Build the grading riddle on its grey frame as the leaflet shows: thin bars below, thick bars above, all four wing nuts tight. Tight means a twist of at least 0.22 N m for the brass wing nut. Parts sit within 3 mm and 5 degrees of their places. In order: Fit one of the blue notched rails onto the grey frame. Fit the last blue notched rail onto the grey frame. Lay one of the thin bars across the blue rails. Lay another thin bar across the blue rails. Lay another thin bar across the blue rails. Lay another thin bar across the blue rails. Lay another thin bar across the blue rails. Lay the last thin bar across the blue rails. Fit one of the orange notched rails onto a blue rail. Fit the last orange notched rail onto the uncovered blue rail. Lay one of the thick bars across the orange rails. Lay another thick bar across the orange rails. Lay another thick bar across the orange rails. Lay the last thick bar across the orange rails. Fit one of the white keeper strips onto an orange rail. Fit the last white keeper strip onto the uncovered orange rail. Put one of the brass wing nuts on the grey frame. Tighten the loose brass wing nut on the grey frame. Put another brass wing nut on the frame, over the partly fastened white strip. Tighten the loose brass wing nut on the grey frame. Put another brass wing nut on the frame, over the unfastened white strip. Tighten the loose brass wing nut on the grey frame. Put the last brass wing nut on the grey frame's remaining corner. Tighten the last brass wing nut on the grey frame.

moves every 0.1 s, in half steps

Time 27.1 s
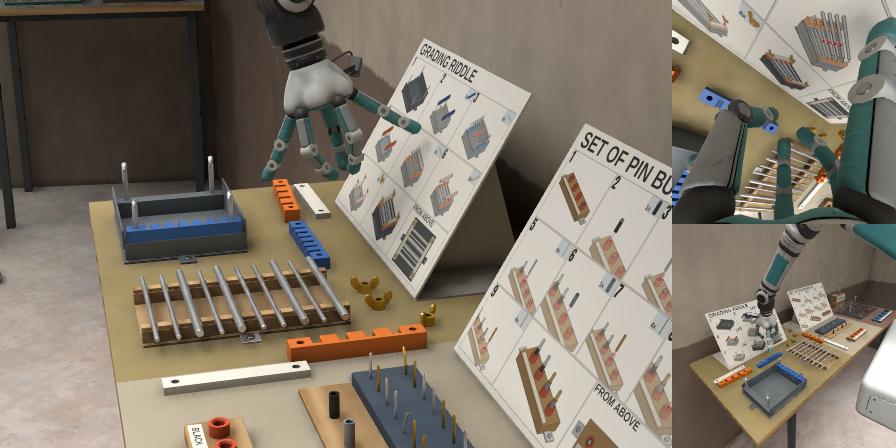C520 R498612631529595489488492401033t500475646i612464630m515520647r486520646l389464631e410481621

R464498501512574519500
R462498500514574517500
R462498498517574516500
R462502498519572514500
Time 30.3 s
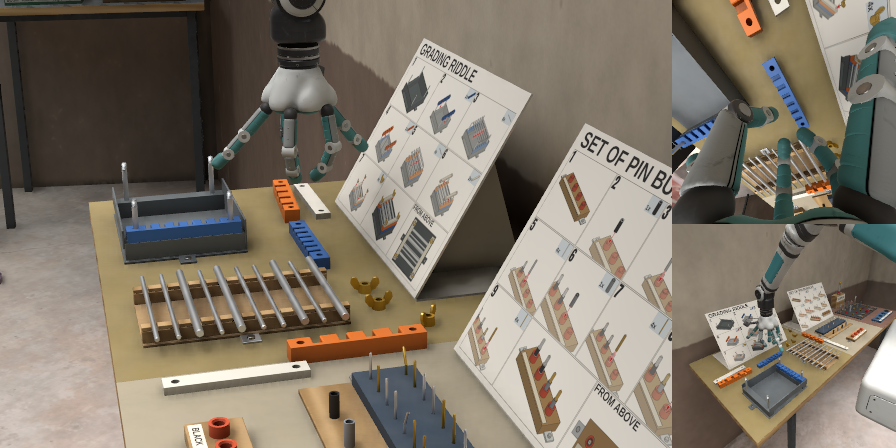C520 R484615635500600499544499410033t500475646i612464630m515520647r486520646l389464631e411483619

R501498506500426500500
R501498506502424500500
R502498504502424500500
R502500504500426500500
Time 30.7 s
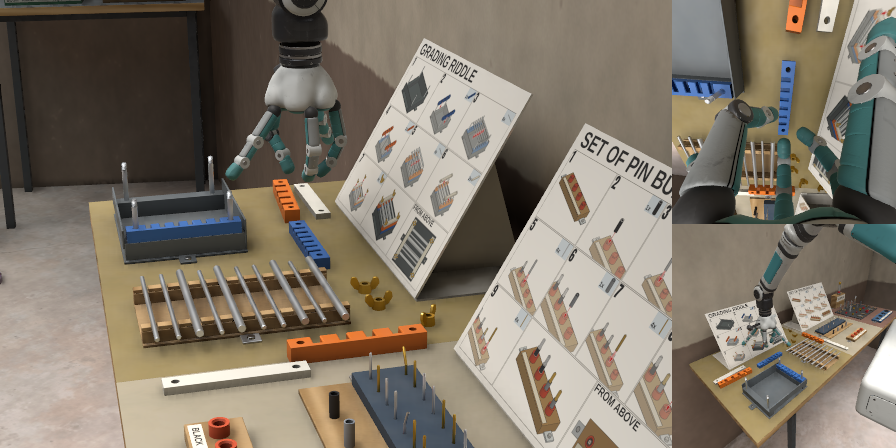C520 R485615637500600500585500447033t500475646i612464630m515520647r486520646l389464631e411483620

R499500506500426500500
R499500506500424500500
R502500504500424500500
R502508504500428500500
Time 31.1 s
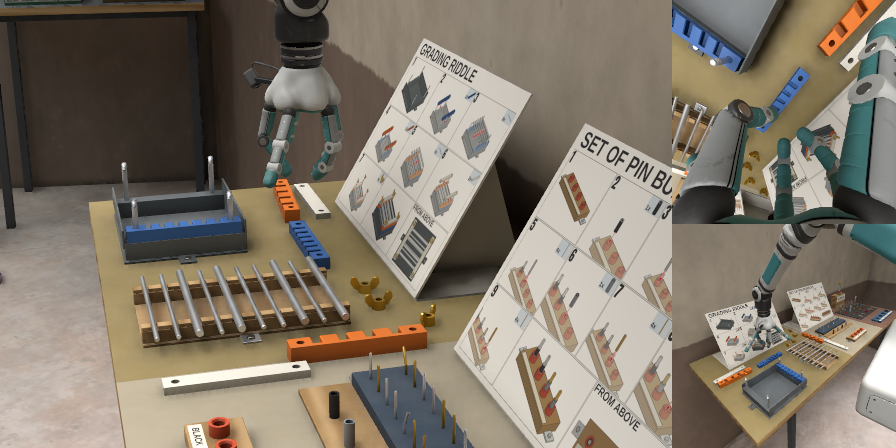C520 R485616638500600499600500500033t500475646i612464630m515520647r486520646l389464631e412484621

R502532504500442500500
R500556502500460500500
R498564500500478500500
R500556500
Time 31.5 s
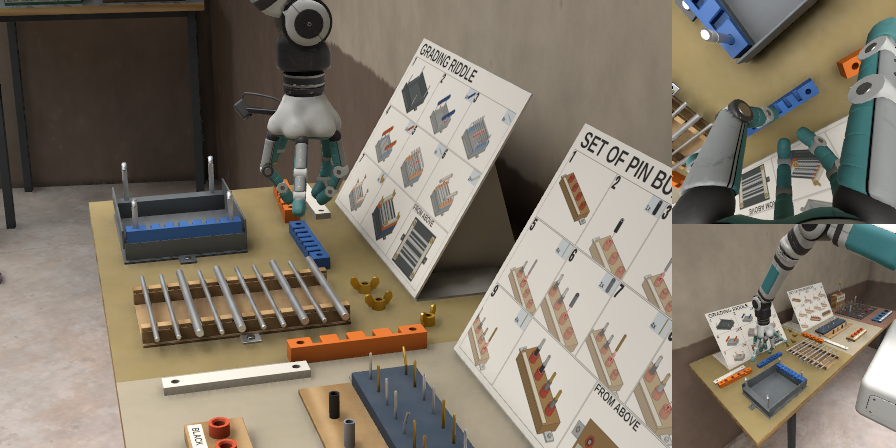C520 R486627639500600499597501525033t500475646i612464630m515520647r486520646l389464631e415491622

R498540498
R498524498
R498508498
hold
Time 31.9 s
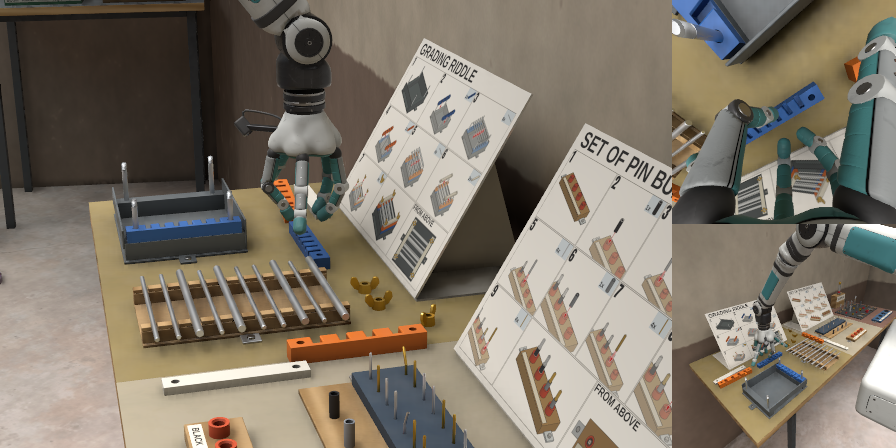C520 R486632639500600499597500525033t500475646i612464630m515520647r486520646l389464631e417496623

hold
R498510498
R500520498
R500526498502502500500
R500524498
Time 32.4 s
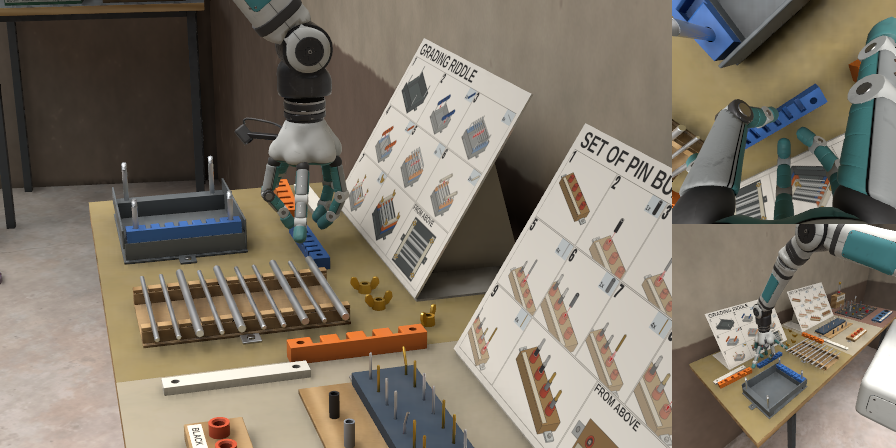C520 R486636639500600500597500525033t500475646i612464630m515520647r486520646l389464631e418499623

R498524498
R498520500
R498516500
R498514498
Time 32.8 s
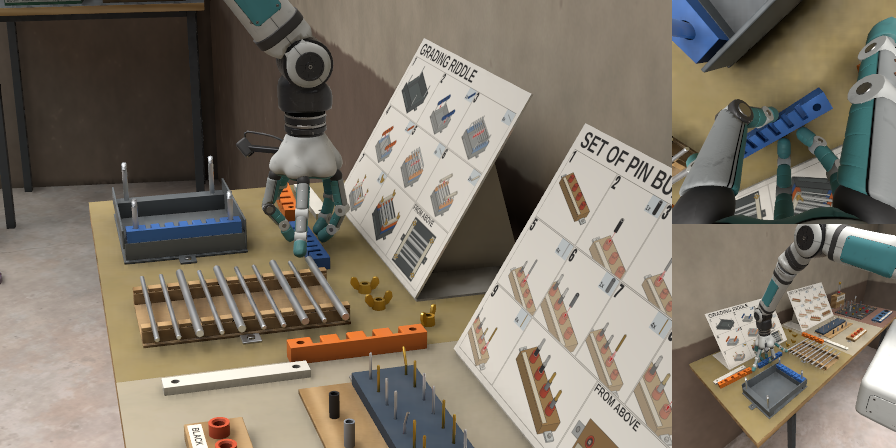C520 R486641639500600500597500524033t500475646i612464630m515520647r486520646l389464631e419503623

hold
hold
R498498500
hold
hold
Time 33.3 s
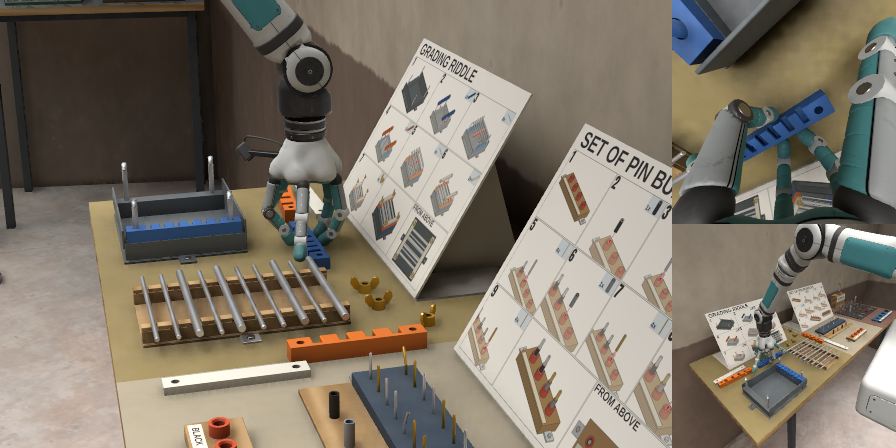C520 R486642639500600500597500524033t500475646i612464630m515520647r486520646l389464631e419503623

hold
Rt500503500m498497500r502498500l499499498
Rt500505500m497496500r503496500
Rm497496500
Rt500505500m497496500r503496500
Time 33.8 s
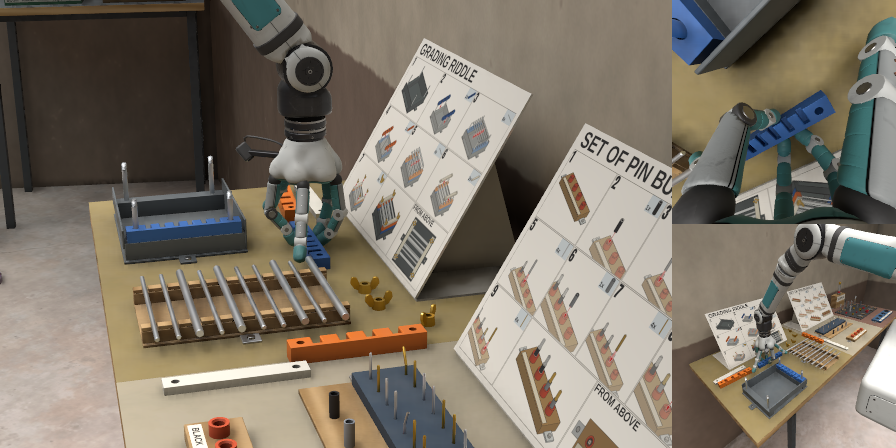C520 R486642639500600500597500524025t500479647i612464630m512517647r488517647l391465633e419503623

Rt500499500m500499500r501498500
Rt500507496i500500499m496494496r504495497l497499497
Rt500515491i497501502m492489492r507489492l499500500
Rt500521488i495502505m489485490r510486490l503501502
R498494498i495502504m491486491l505502504
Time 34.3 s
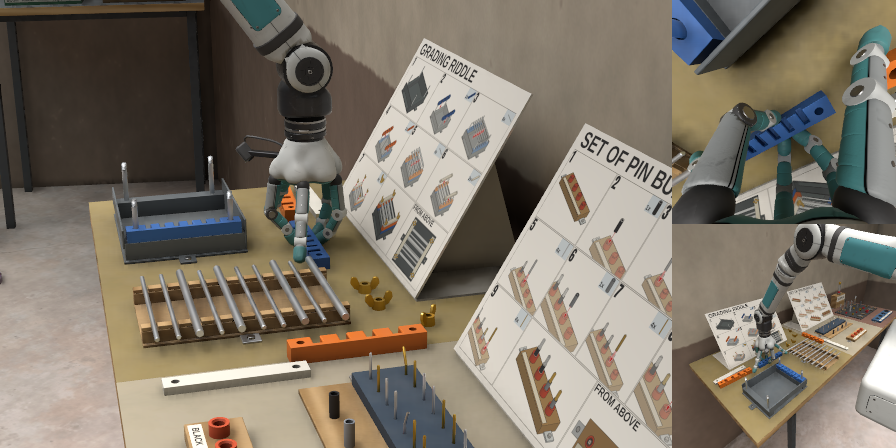C520 R486642639500600500597500524021t500481646i606466635m510515646r490515645l393465634e419504623

R498486498t500519489i495501503r508487492l506502505
R498470498i495501503l506502504
R498454500i494502504l506502504
R483446508500488500500i494502504m493486492r507486492
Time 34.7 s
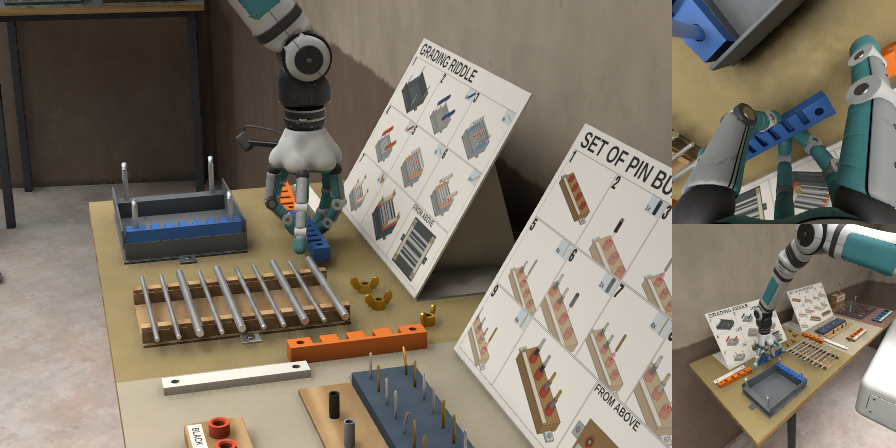C520 R486636639500600500597500524021t500481646i600467639m510515645r490515645l400468640e418499622

R458442524498470500500i493502504l506502504
R432446540498452500500
R415456550498438500500i496501502
R407466553498432500500i496502502
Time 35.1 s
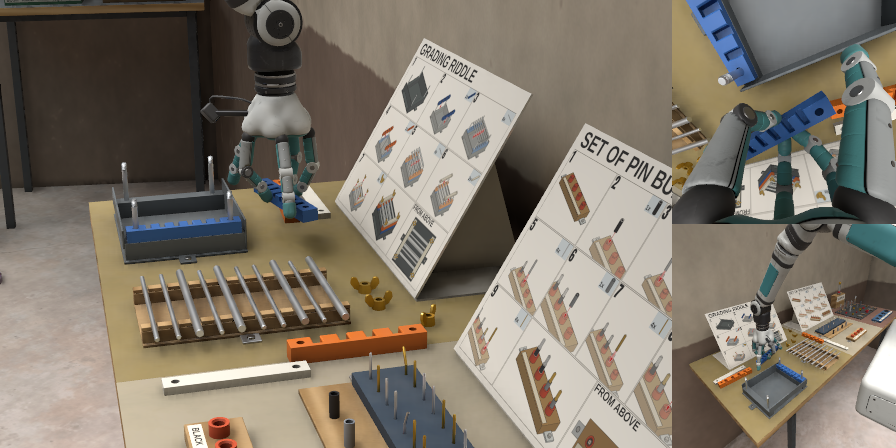C520 R473626647501600499584500554021t500481646i594469643m510515646r490515646l405469643e410485627

R404470555500430500500
R404472555500430500500i497501501
R405470553500430500500
R405470553500430500500
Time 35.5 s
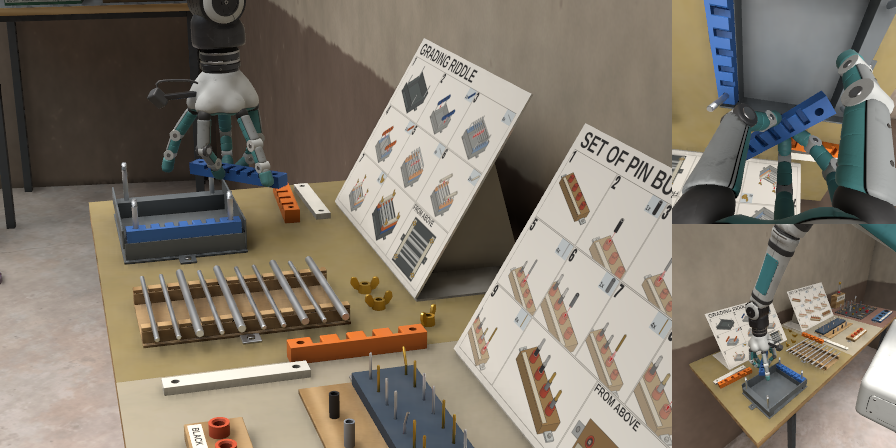C520 R453620659502600499546500589021t500481646i590471645m510515646r490515646l406469644e400473634

R405470553500432500500m494485492r506485492
R409472554500434500500
R413472550500436500500
R424482541500444500500
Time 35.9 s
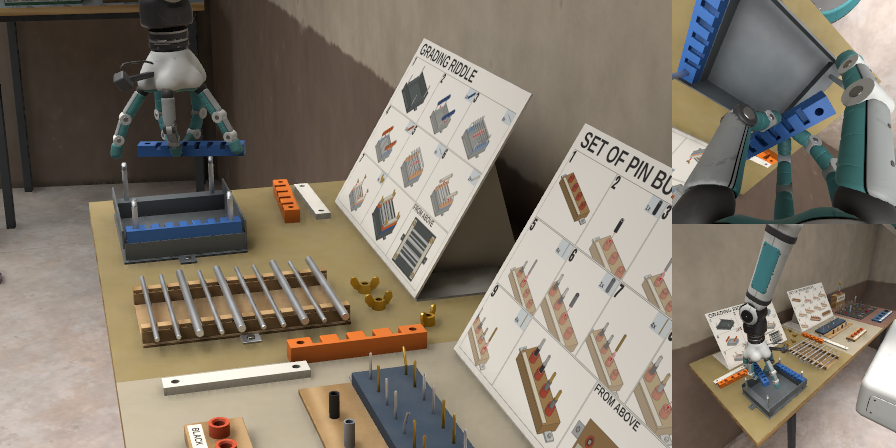C520 R434614671503600500498500600021t500481646i589471645m510515646r490515646l406469644e388465640

R441498531500456500500
R462512521500472500500
R481518508
R494514499
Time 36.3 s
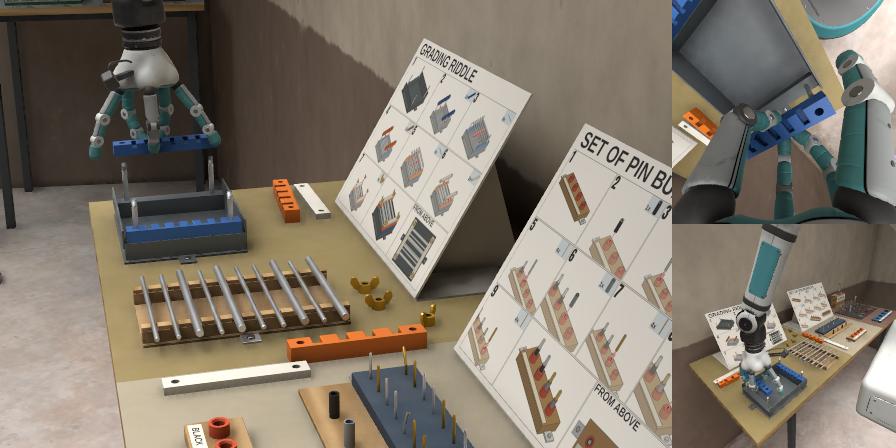C520 R425616676503600500476501597021t500481646i589471645m510515646r490515646l406469644e384464644

R498504498502500500500
R500498498
hold
Rm495485492r506485491
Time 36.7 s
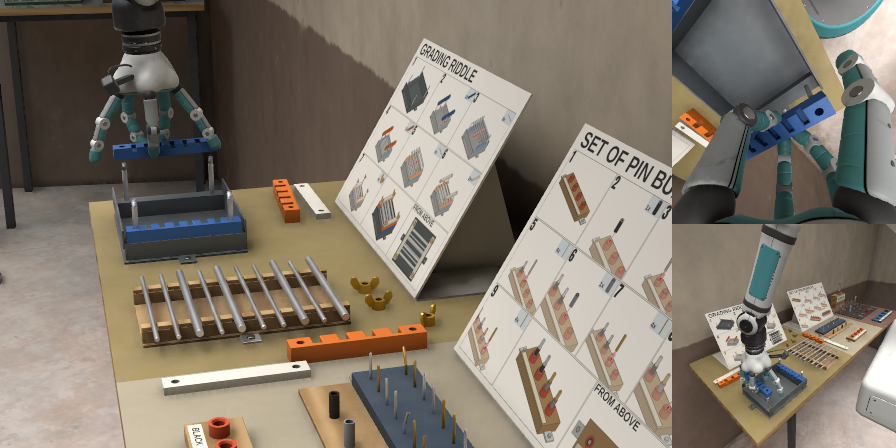C520 R425617676503600501476500597021t500481646i589471645m510515646r490515646l406469644e385465644

hold
hold
R498506498498498502500
R498514498494498503500
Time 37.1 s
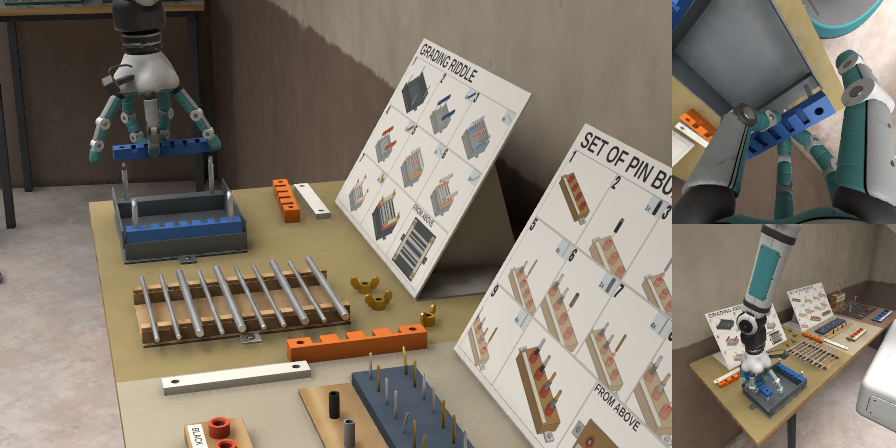C520 R425617676503600500475500597021t500481646i589471645m511515646r490515646l406469644e385465644

R500514498496498504500
R500510498
R498506496
R498506498m495485492r504485492
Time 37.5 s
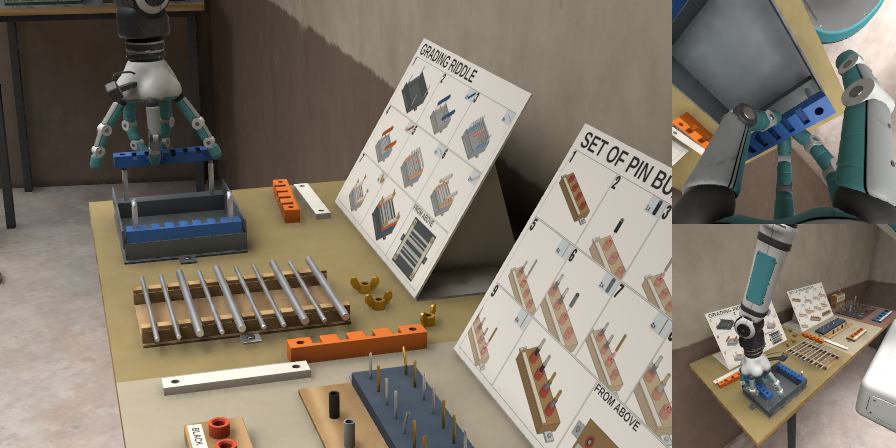C520 R425620676501600498474502597021t500481646i589471645m511515646r490515645l406469644e387468646

hold
hold
hold
R498508496
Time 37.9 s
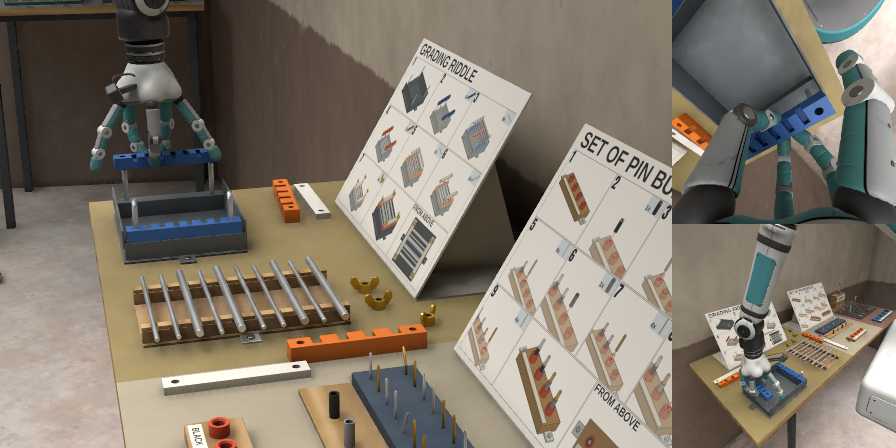C520 R425621676501600498474502597021t500481646i589471645m511515646r490515645l406469644e387468646

R498520496
R498526498
R498534498
R498546498m491487492r509488492
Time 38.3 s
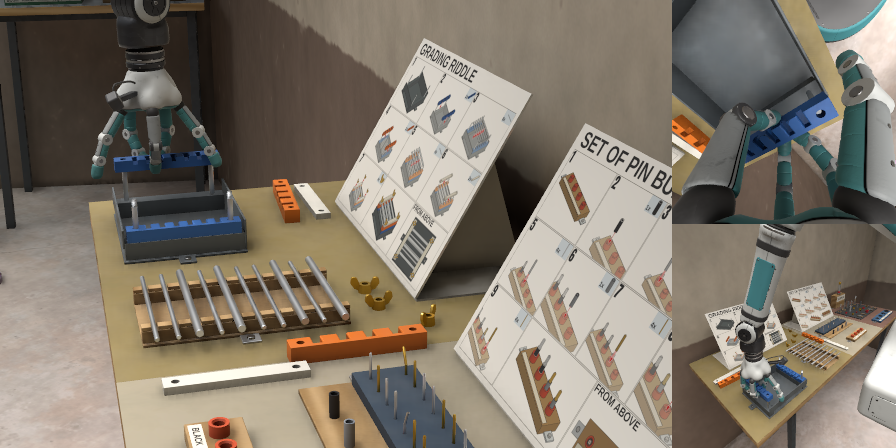C520 R425625676502600498474502597019t500480646i589471645m509514644r492514644l406469644e389471647

R498550496
R498546496
R498528498t500505497r505496497
R496518496m495496497
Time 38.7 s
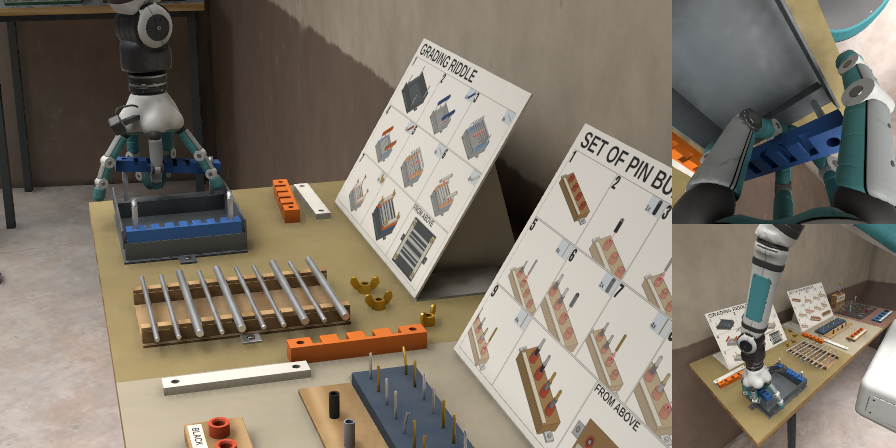C520 R425634676501600498474502597000t500494639i589471645m506505641r494506640l406469644e392477650

R496512496t500505498r505496497
R500504498m494495496
Rt500490507i523492484m503508506r496508506l481494486
Rt500493507m501505506r498505506
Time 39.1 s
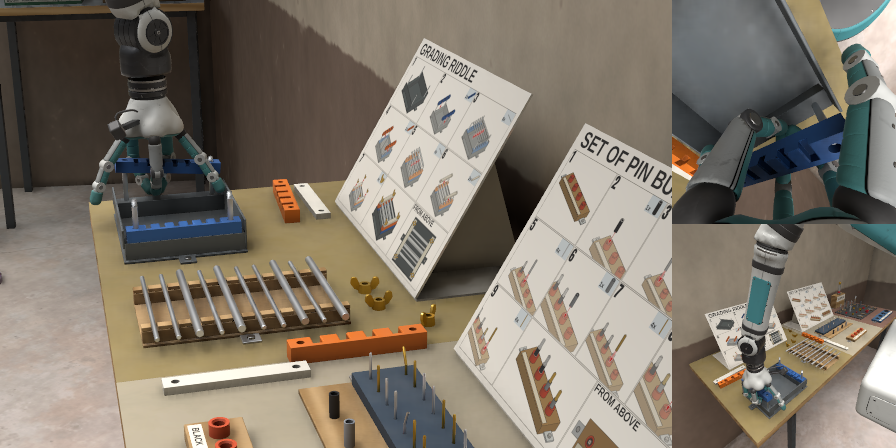C520 R425635676501600498474502597006t500490643i601467638m507508644r492509644l401468640e393478651

Rt500496506l485495488
Rt500494502m503505501r497505502l486496488
Rt500491500i502500499m507509500r495508500l485496487
Rt500486500m509513500r492512500l485496487
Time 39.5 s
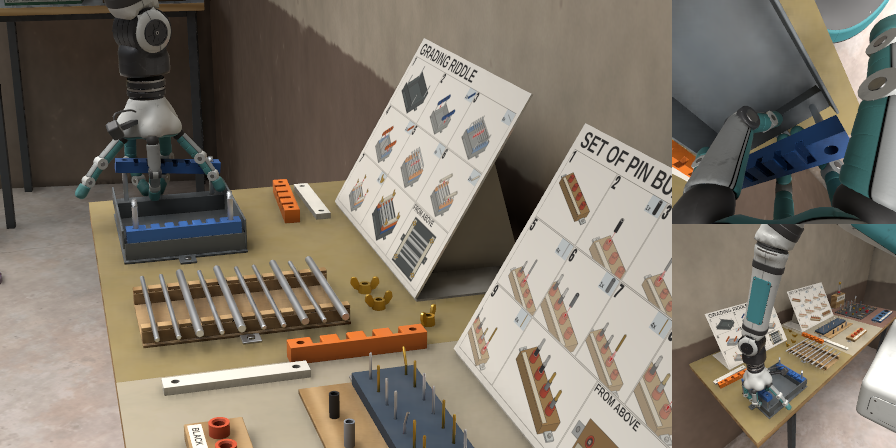C520 R424635676501600498474502597021t500481647i613463629m511515646r489515646l398467638e393479651

Rt500491500i501500500m506508501r493511500l486496488
Rt500496500m502503501r497505501l485496488
Rr500500501l486496488
R506494501l485496487
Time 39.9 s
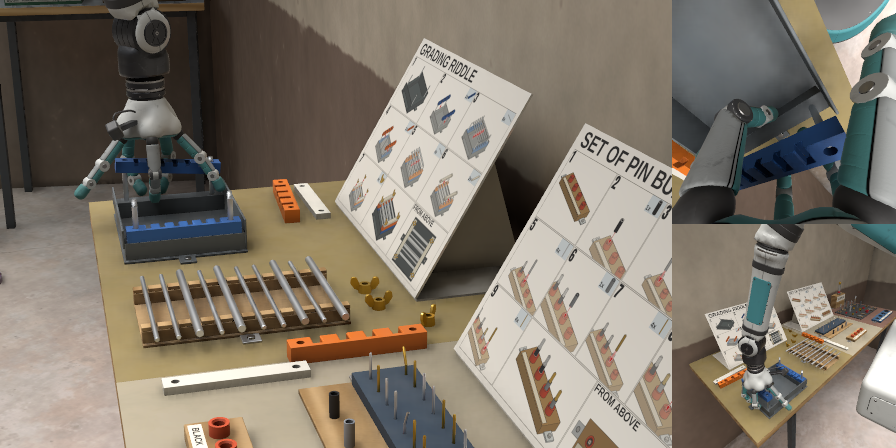C520 R424635676501600498474502597035t500475647i613463629m515521647r484522647l398467637e393479651

R506484501r501498500l484495486
R506468501l482495484
R506446501l481495483
R500432496l490498491
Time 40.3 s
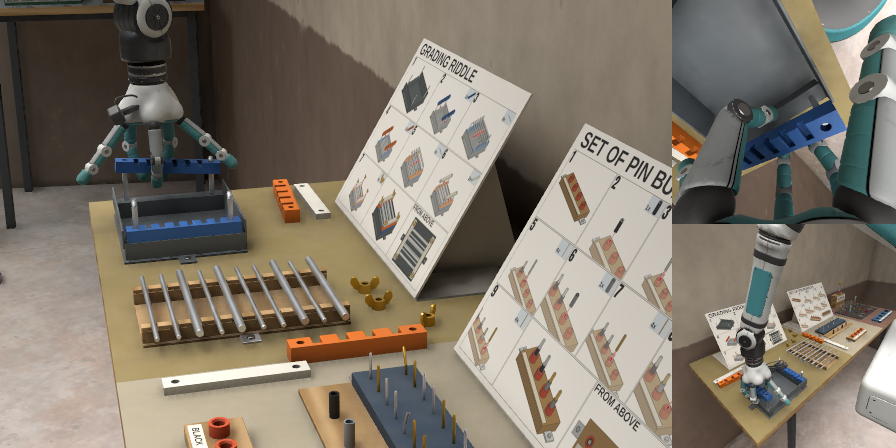C520 R425627676501600498475502597034t500475647i613463630m515520647r485520647l381461623e391474649

R498424496l502501503
R498422498l506502506
R498432498l506501506
R498448498l502500502
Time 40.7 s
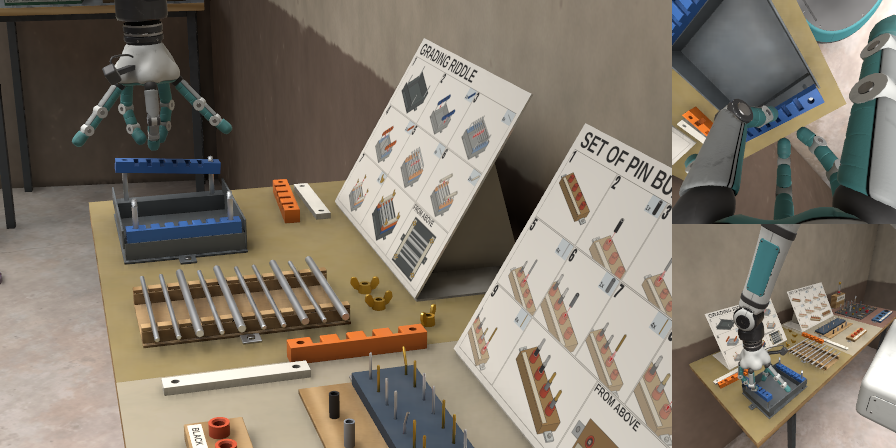C520 R425612676501600498474502597034t500475647i613463630m515520647r485520647l389464630e384463643

R500466498l499500499
R500478498
hold
R500496498
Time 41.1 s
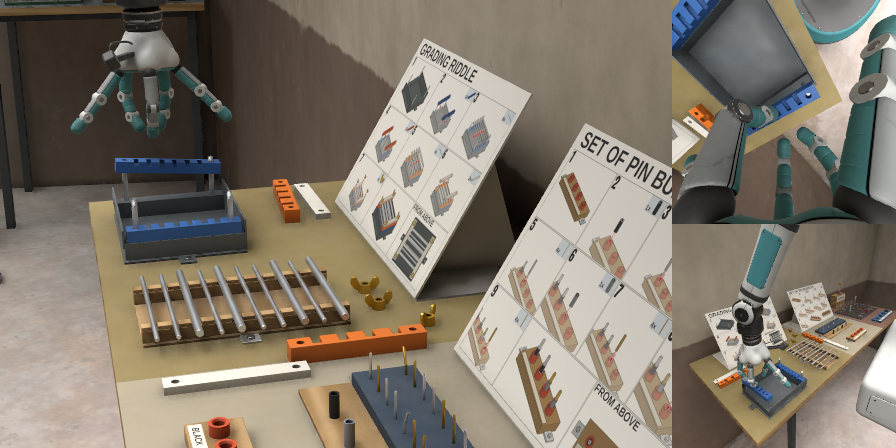C520 R425609676501600498474502597034t500475647i613463630m515520647r485520647l387464629e381461641

R500498498
hold
hold
R508504501500500502500
R518512502500500504500
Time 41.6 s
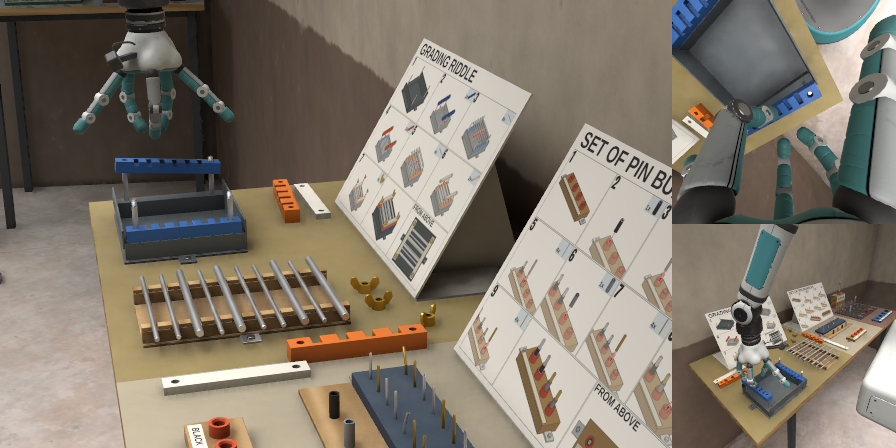C520 R426609677500600498474502597034t500475647i613463630m515520647r485520647l387464629e382461641

R530524505501502506500
R537532508501502508500
R537534508499502508500
R532534505499500506500
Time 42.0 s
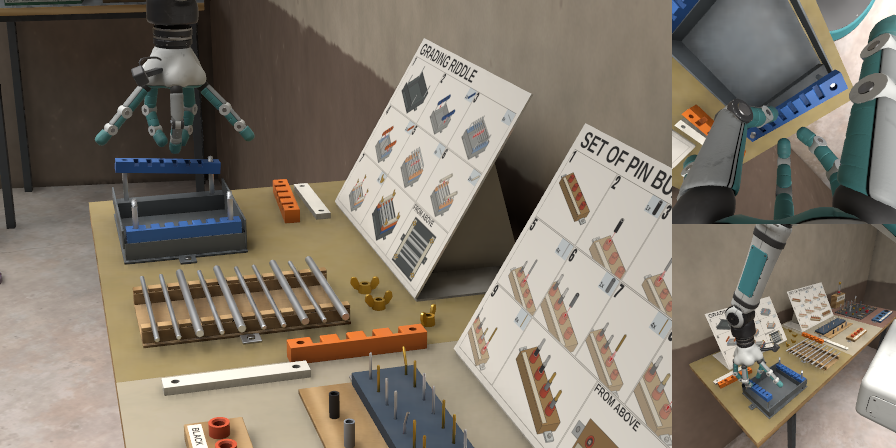C520 R434616678494600498475501597034t500475647i613463630m515520647r485520647l387464629e390469644

R518530502502500504500
R506524499
R500520498
R498518498
